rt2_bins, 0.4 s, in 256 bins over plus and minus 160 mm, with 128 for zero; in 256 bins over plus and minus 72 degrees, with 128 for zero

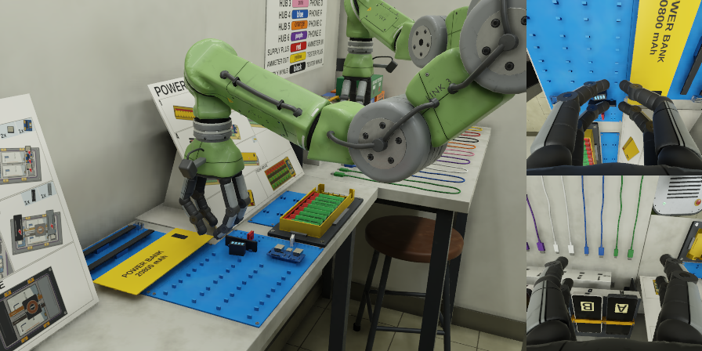R 328 -514 144, 0 0 -100, 0 100 0, 126, tips 18 -74 147, 18 74 147, -18 74 147, -18 -75 146. L 456 56 58, -1 -4 -100, 99 -11 0, 13, tips 19 14 146, 18 -15 147, -18 -15 147, -18 15 147. Base. Camera 127 829 420, 29 -90 -31, -95 -32 3

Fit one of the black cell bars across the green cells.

0 128 128 128 128 128 128 0 128 128 128 128 128 128 128 128 128 128 128 128 206 146 124 131 128 128 235 128 127 128 128 129 128 128 129 128 128 127 128 128 128 128
